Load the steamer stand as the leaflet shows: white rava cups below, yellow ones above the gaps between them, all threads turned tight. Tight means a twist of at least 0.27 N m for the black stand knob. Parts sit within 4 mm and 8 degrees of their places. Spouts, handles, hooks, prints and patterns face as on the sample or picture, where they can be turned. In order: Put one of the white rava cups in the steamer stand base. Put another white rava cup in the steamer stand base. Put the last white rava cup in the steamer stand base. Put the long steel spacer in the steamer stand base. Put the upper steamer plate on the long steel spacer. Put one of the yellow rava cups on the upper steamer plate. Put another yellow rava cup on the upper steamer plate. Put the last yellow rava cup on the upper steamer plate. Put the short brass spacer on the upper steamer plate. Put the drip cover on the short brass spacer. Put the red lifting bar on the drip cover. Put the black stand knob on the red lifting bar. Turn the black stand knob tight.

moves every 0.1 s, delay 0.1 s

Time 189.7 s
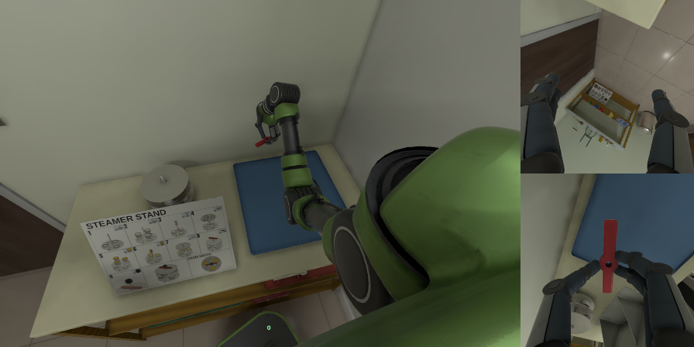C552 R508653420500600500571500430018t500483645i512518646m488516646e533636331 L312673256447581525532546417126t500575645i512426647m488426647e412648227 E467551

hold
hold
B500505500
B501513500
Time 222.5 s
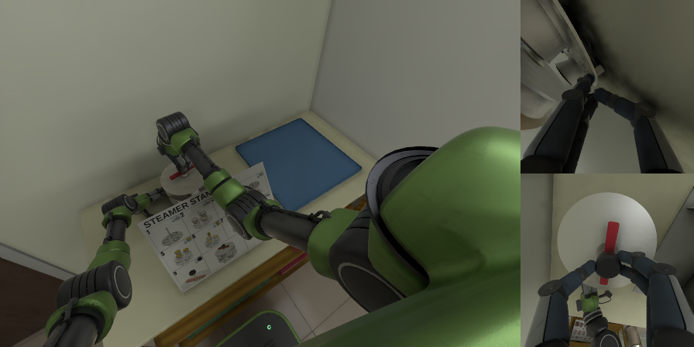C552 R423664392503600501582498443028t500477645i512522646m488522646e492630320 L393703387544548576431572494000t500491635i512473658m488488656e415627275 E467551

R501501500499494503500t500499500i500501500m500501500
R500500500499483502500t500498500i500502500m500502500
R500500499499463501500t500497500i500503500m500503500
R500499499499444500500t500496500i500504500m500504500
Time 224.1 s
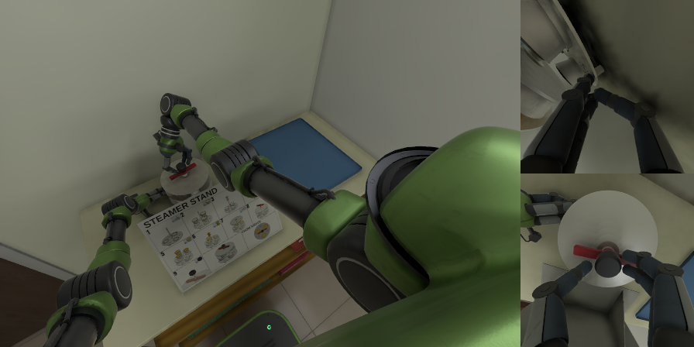C552 R423664391500600500550500586043t500470645i512529646m488529646e485602338 L393703387544548576431572494000t500491635i512473658m488488656e415628274 E467551

R501499499500501500500t500503500i500496500m500497500
R501499499500504500500t500504500m500496500
R501499498500510500500i500496500
R502500499500518500500t500504500i500496500m500496500
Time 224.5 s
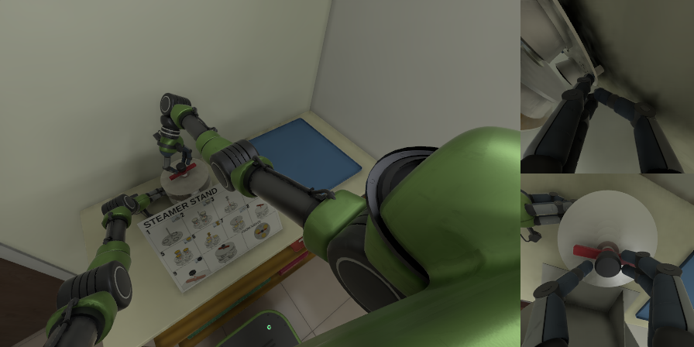C552 R423663391500600500552500585037t500472645i512526646m488526646e485604338 L393703387544548576431572494000t500491635i512473658m488488656e415628274 E467551

R502501500500536500500t500504500i500496500m500496500
R501500500500554500500t500504500i500496500m500496500
R500501500500568501500t500499500i500496500m500496500
R500501500500574501500t500500501i500501500m500501500
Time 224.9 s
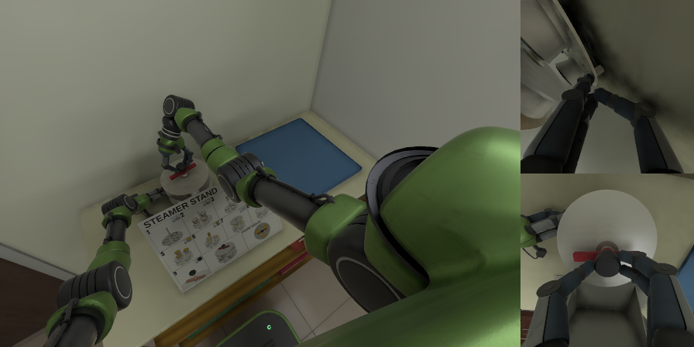C552 R423663392501600501575499566031t500475645i512523646m488523646e489612334 L393703387544548576431572494000t500491635i512473658m488488656e415628274 E467551

R500501500500577501500t500506498i500497499m500497499
R499501500500576501500t500513496i500493498m500493498
R499501501501569501500t500516495i500489497m500489497
R500500501501557501500
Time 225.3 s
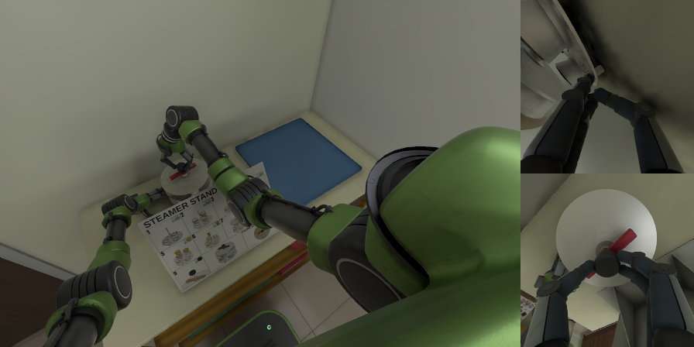C552 R423664392502600499598498482029t500476645i512521646m488521646e493628323 L393703387544548576431572494000t500491635i512472658m488488656e415628275 E467551

R500500501502539501500i500489497
hold
R500500501501509501500
hold
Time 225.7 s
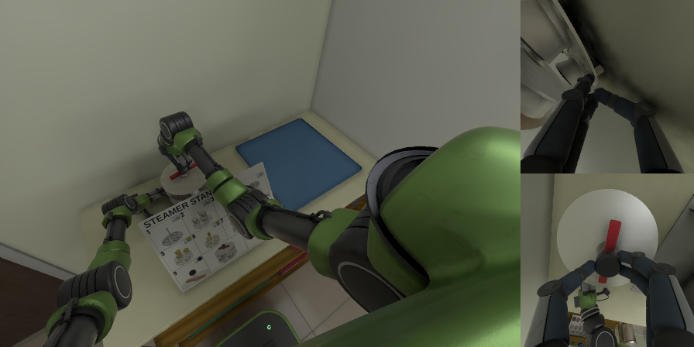C552 R423664392501600500583499445028t500477645i512522646m488521646e493630320 L393703387544548576431572494000t500491635i512473658m488488656e415628275 E467551

hold
hold
R501500500500501500500t500510497i500491498m500492498
Rt500503499i500497499m500497499
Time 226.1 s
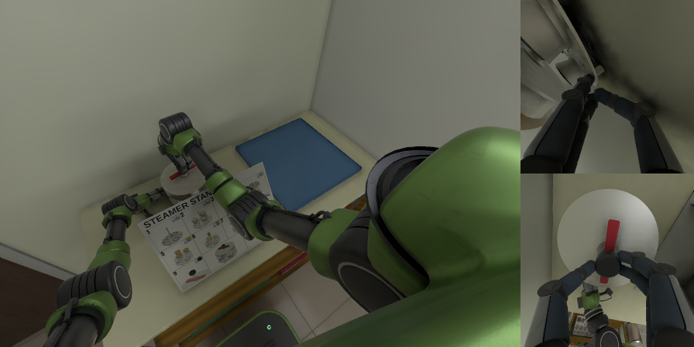C552 R422664392500600500582500442028t500477645i512522646m488521646e493630320 L393703387544548576431572494000t500491635i512473658m488488656e415627275 E467551

R501500500500494500500t500499500i500501500m500501500
R500499500500482500500t500498500i500502500m500502500
R501499500500462500500t500497500i500503500m500503500
R501499499500444500500t500496500i500504500m500504500
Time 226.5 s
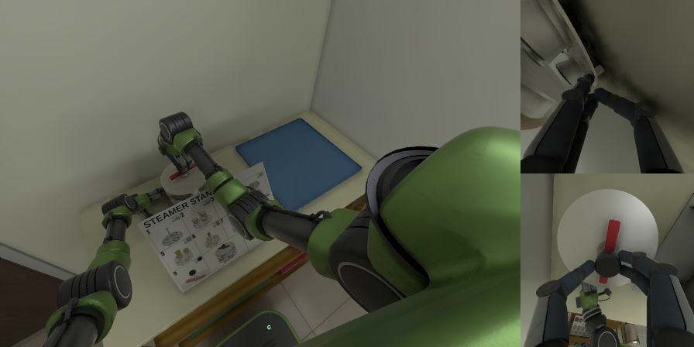C552 R422664392500600500587500450032t500474645i512524646m488523646e493630321 L393703387544548576431572494000t500491635i512473658m488488656e415628275 E467551

R501499499500431500500t500496500i500505500m500505500
R500499499500425501500
R500498500499422501500m500503500
R499498499499422502500
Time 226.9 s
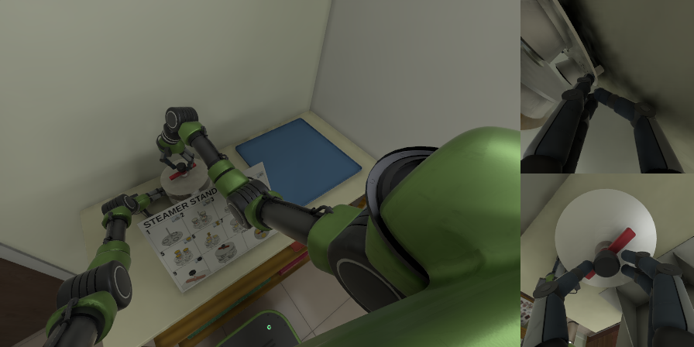C552 R423664391502600501598498519041t500470645i512529646m488528646e492621329 L393703387544549576431572494000t500491635i512473658m488488656e415628274 E467551

R500498499499430502500
R500498498499442502500
R500498498499461501500
hold
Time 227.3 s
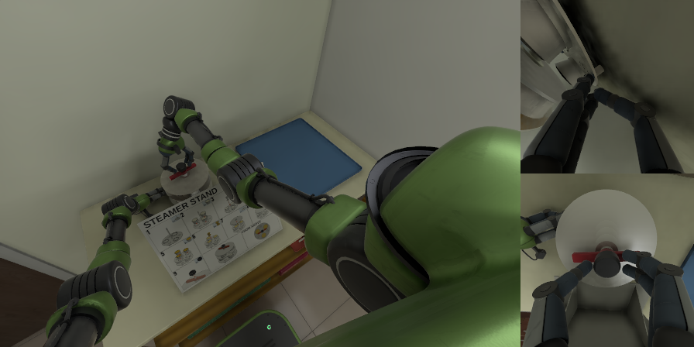C552 R423664391500600501561499580042t500470645i512529646m488529646e486606337 L393703387544548576431572494000t500491635i512472658m488488656e415628274 E467551

hold
hold
hold
hold
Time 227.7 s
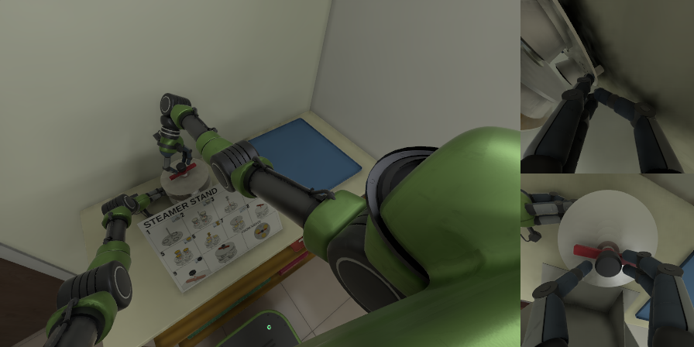C552 R423663391500600500550500586042t500470645i512529646m488529646e485603338 L393703387544548576431572494000t500491635i512473658m488488656e415628274 E467551

R501500499500501500500t500503500i500496500m500497500
R501499499500504500500t500504500m500496500
R501499499500510500500i500495500
R501500500500518500500t500504500i500496500m500496500
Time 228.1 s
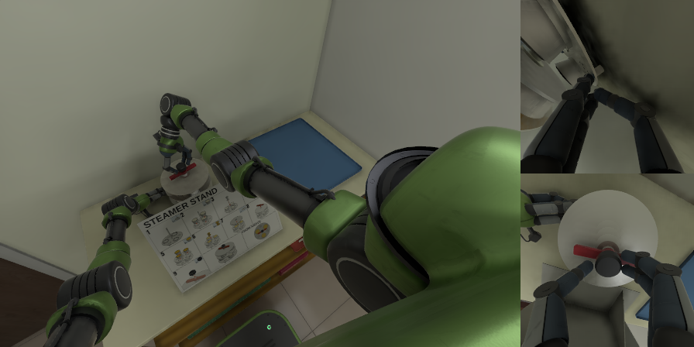C552 R423663391500600500551499586038t500472645i512527646m488527646e485603338 L393703387544548576431572494000t500491635i512472658m488488656e415628274 E467551

R501500500500536500500t500504500i500496500m500496500
R501500500500554500500i500496500m500496500
R501501500500568501500t500499500i500496500m500496500
R500501500500574501500t500505499i500497499m500497499
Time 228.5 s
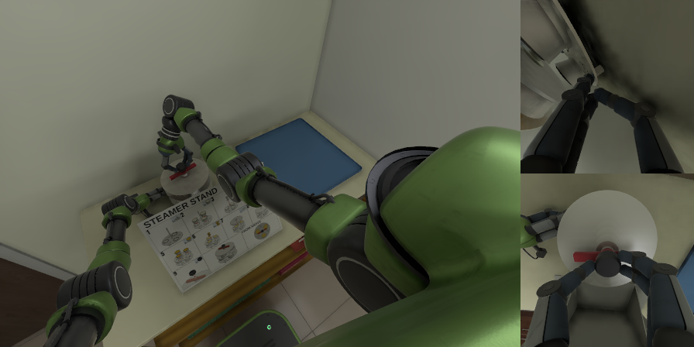C552 R423664392501600501581499559031t500474645i512522647m488523646e490617332 L393703387544548576431572494000t500491635i512472658m488488656e415628274 E467551

R500501500500577501500t500511497i500494498m500494498
R500501500500576501500t500517495i500491497m500491497
R500501500501569502500
R500500500501557502500i500490497m500491497
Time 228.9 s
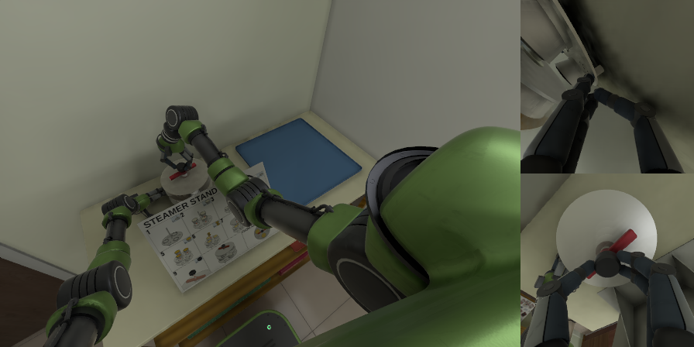C552 R423664392502600499598498482029t500476645i512521646m488522646e493628323 L393703387544548576431572494000t500491635i512472658m488488656e415628274 E467551

R500500500502539501500
hold
hold
hold
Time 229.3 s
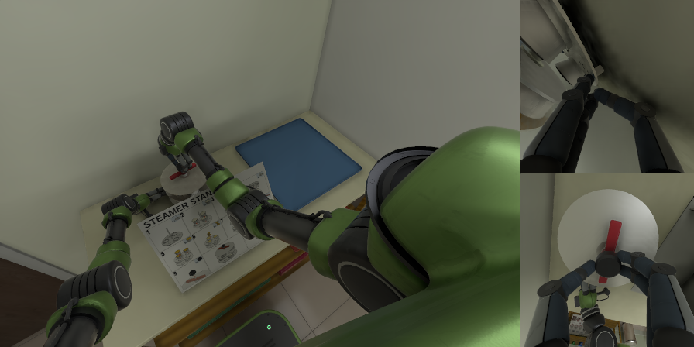C552 R423664392500600500583500444028t500476645i512521646m488522646e493630320 L393703387544548576431572494000t500491635i512472658m488488656e415628274 E467551

R500500500500501500500
hold
Rt500511497i500492498m500493498
R501500500500501500500t500504499i500497499m500497499
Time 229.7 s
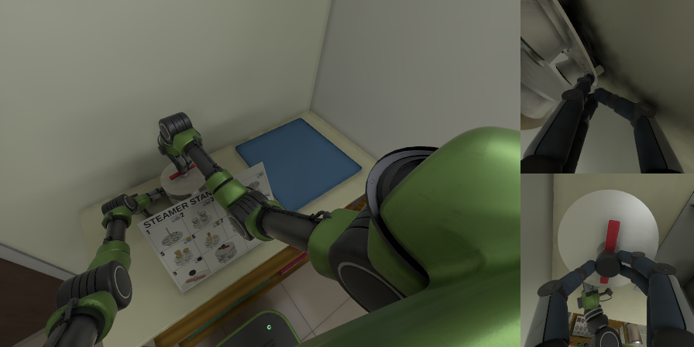C552 R423664392500600500582500442028t500477645i512522646m488522646e493630320 L393703387544548576431572494000t500491635i512472658m488488656e415628274 E467551

Rt500499500i500501500m500501500
R500500500500494500500t500498500i500502500m500502500
R500500499500483500500t500497500i500503500m500503500
R500499499500463500500t500496500i500504500m500504500
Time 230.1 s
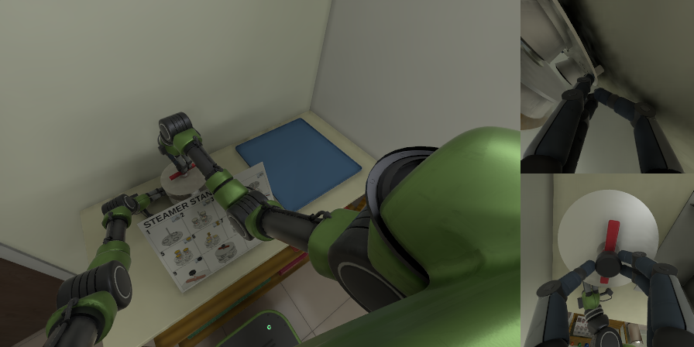C552 R423664392500600500582500443032t500475645i512523646m488524646e493630320 L393703387544548576431572494000t500491635i512472658m488488656e415628274 E467551

R501499499500444500500t500497500m500503500
R501499499500431500500t500498500i500503500
R500499499499424501500t500499500i500503500m500502500
R500498500499422501500t500499500
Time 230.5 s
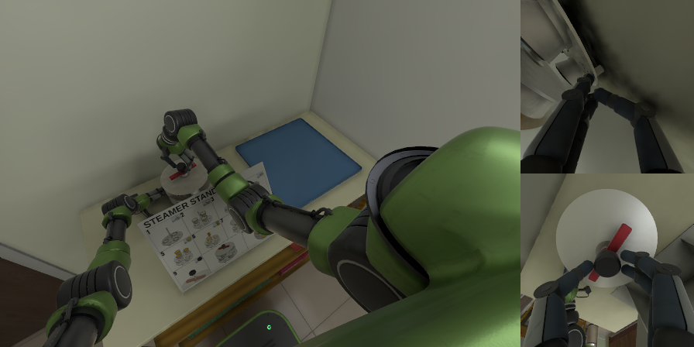C552 R423664391502600500600498498039t500471645i512528646m488528646e493625327 L393703387544548576431572494000t500491635i512472658m488488656e415628275 E467551

R500498500499422502500
R500498499499430502500
R500498498499442502500t500499500
R500498498499461501500
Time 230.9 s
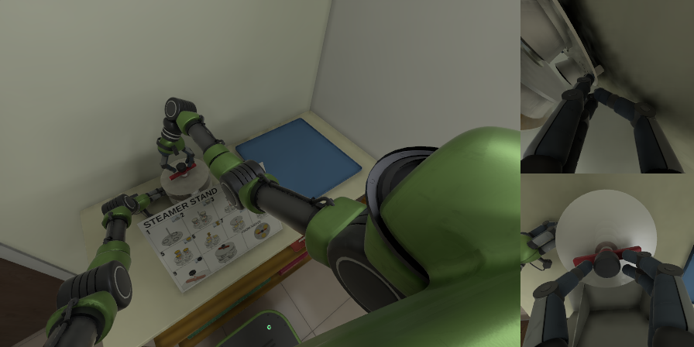C552 R423664392501600501576498565042t500470645i512529646m488529646e489613334 L393703387544549576431572494000t500491635i512472658m488488656e415628274 E467551

R501498498
hold
hold
hold
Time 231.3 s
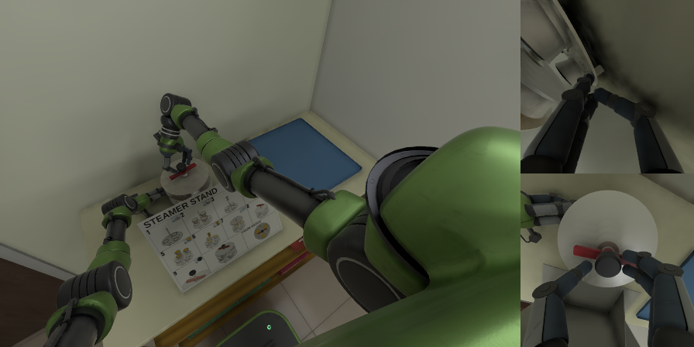C552 R423664391500600500550500586042t500470645i512529646m488529646e485602338 L393703387544548576431572494000t500491635i512472658m488488656e415628274 E467551

hold
hold
hold
hold
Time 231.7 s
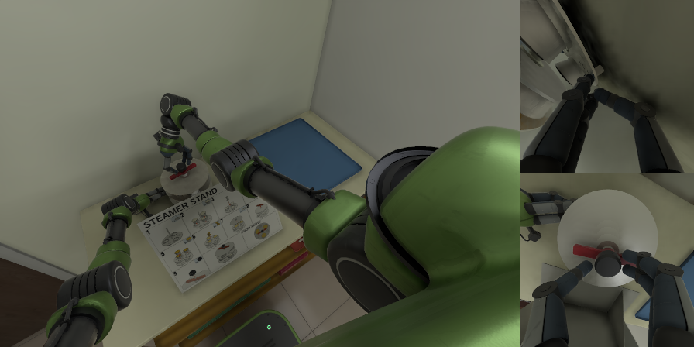C552 R423664391500600500550500587042t500470645i512529646m488529646e485602338 L393703387544548576431572494000t500491635i512472658m488488656e415628274 E467551

R501499498
hold
hold
hold
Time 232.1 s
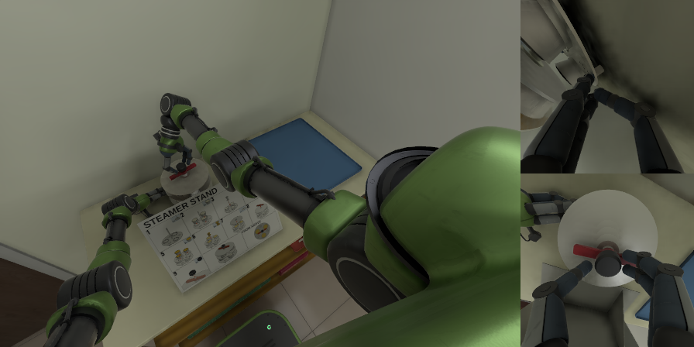C552 R423663391500600500550500586042t500470645i512529646m488529646e485603338 L393703387544548576431572494000t500491635i512472658m488488656e415628274 E467551

hold
R501500499500501500500t500504500i500495500m500496500
R501500499500504500500
R501499498500510500500t500504500
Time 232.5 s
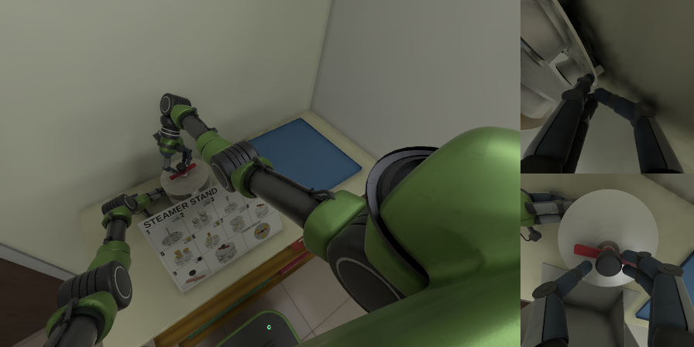C552 R423664391500600500551500586039t500472645i512527646m488527646e485603338 L393703387544548576431572494000t500491635i512472658m488488656e415628274 E467551

R501499499500518500500t500504500i500495500m500496500
R501500499500536500500t500504500
R501500500500554500500t500504500i500501500m500496500
R501501499500568501500t500499500i500499500m500501500
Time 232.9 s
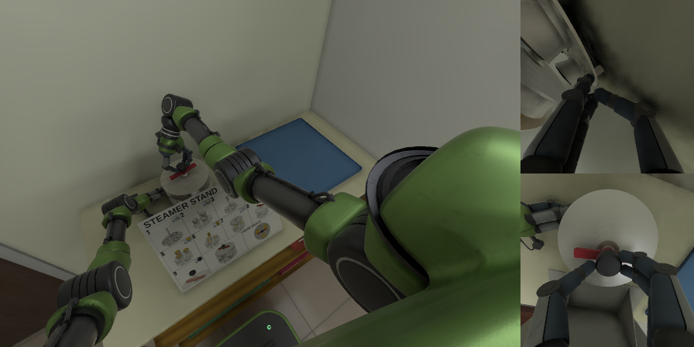C552 R423664391501600501570499572032t500475645i512524647m488524646e489613334 L393703387544548576431572494000t500491635i512472658m488488656e415628274 E467551

R501501499500574501500t500505498i500495498m500497499
R500501500500577501500t500511496i500490497m500492498
R499500501500576501500t500515495i500488497m500489497
R499500501501568502500m500491498
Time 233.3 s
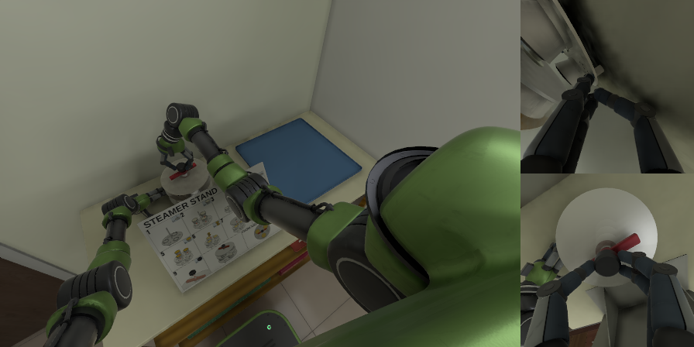C552 R423664391502600499600498502029t500476644i512522646m488522646e493626325 L393703387544548576431572494000t500491635i512472658m488488656e415628274 E467551

R500499501502557502500
R500499501502538502500
R500499500501521501500
hold
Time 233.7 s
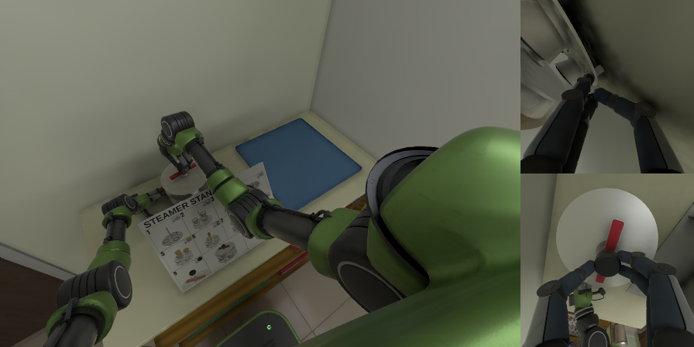C552 R423664392500600500584500447028t500477644i512522646m488522646e493631320 L393703387544548576431572494000t500491635i512472658m488488656e415628275 E467551

hold
hold
hold
R501499500500501500500t500510497i500492498m500493498
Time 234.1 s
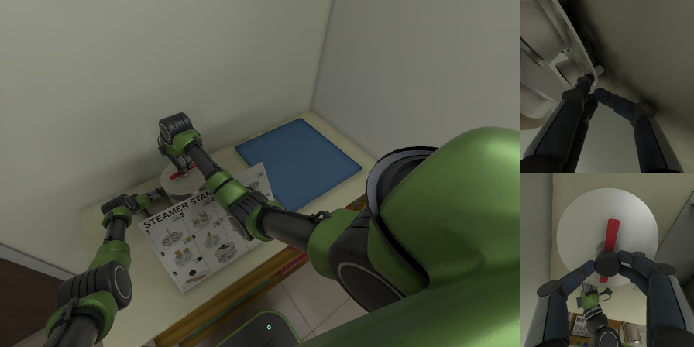C552 R423664391500600500582500443028t500477644i512522646m488522646e493631319 L393703387544548576431572494000t500491635i512472658m488488656e415628274 E467551

Rt500503499i500497499m500498499
R501499500500494500500t500499500i500501500m500501500
R500499500500483500500t500498500i500502500m500502500
R501499499500463500500t500497500i500503500m500503500
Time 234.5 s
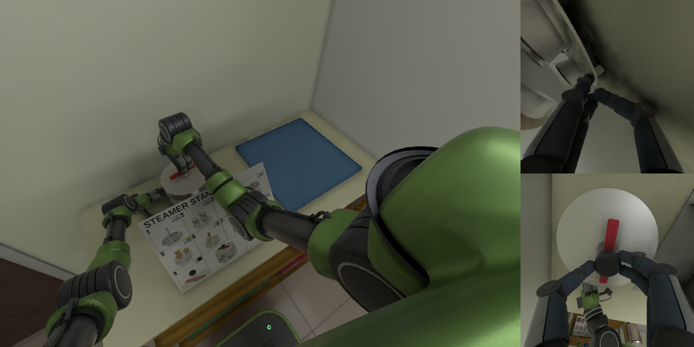C552 R423664391501600500582500443030t500475645i512523646m488523646e493631320 L393703387544548576431572494000t500491635i512472658m488488656e415628274 E467551

R501499499500444500500t500497500i500504500m500504500
R501499499500431501500t500497500i500503500
R500499499499424501500i500503500m500503500
R500498500499422502500i500502500
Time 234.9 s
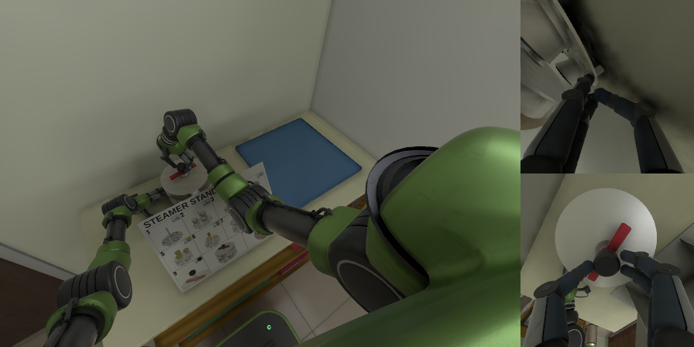C552 R423664391502600500600498498038t500471645i512527646m488527646e493625326 L393703387544548576431572494000t500491635i512472658m488488656e415628274 E467551

R499498499499423502500i500502500m500502500
R500498499499431502500t500499501
R500498498499442502500
R500498497499461501500m500501501
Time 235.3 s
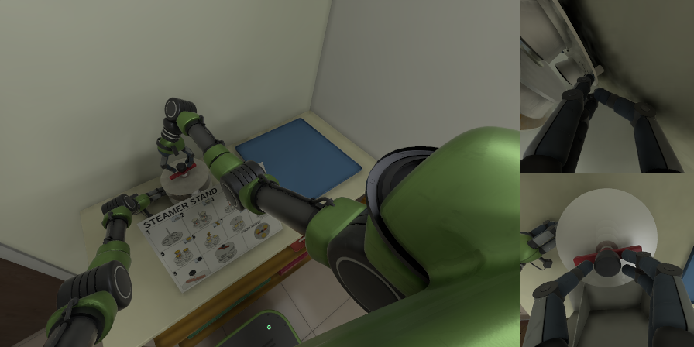C552 R423664391501600501571499570042t500470645i512529647m488529646e487609336 L393703387544548576431572494000t500491635i512472658m488488656e415628274 E467551

R500498497499478501500
R501499498
hold
hold
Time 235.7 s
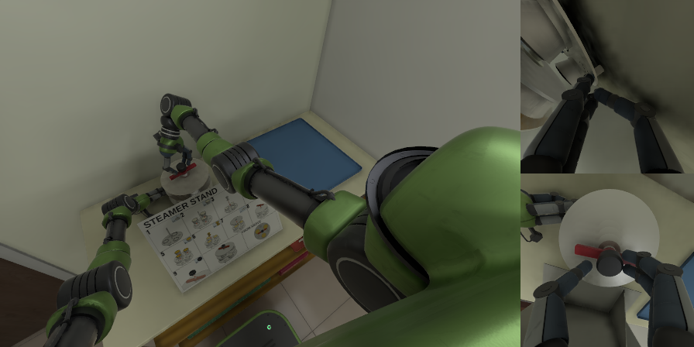C552 R423663391500600500551500586043t500470646i512529647m488530647e485603338 L393703387544548576431572494000t500491635i512472658m488488656e415628274 E467551

hold
R501500500500502500500t500505500i500496500m500495500
R501500500500504500500i500495500m500494500
R501499500500510500500t500505500i500495500m500494500
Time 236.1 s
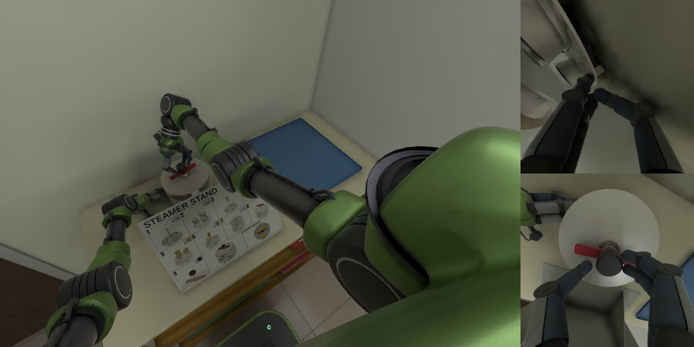C552 R423664391500600500551500586038t500472646i512527647m488527647e485603338 L393703387544548576431572494000t500491635i512472658m488488656e415628274 E467551

R501499500500518500500t500505500i500495500m500494500
R501500500500536500500t500505500i500495500m500499500
R501500500500554500500t500501500i500499500m500498499
R501501499500568500500t500506498i500496499m500494498
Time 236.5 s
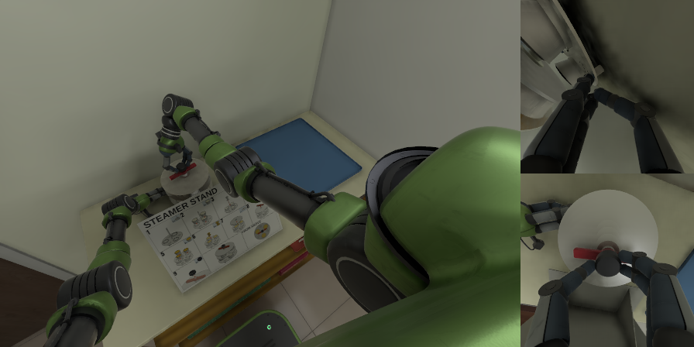C552 R423664391500600500570500572031t500476646i512523647m488524647e489612334 L393703387544548576431572494000t500491635i512472658m488488656e415628274 E467551

R500501499500574500500t500512496i500493498m500489497
R500501499500577501500t500517494i500490497m500488497
R500500500500576501500
R500500500501569501500i500490497m500488496
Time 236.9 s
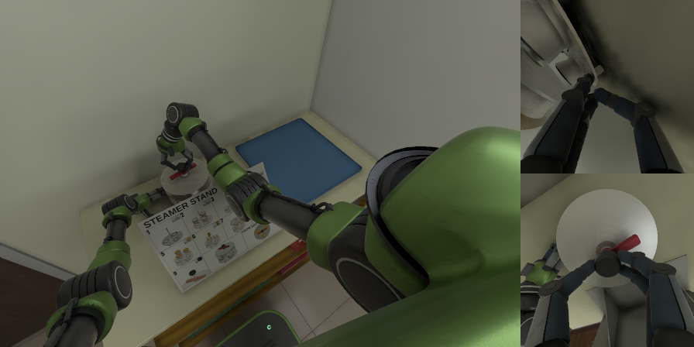C552 R423664392502600500600498502028t500477645i512521646m488522647e493626325 L393703387544548576431572494000t500491635i512472658m488488656e415628274 E467551

R500500500501557501500
R500500500502538501500
R500499500501521501500
hold
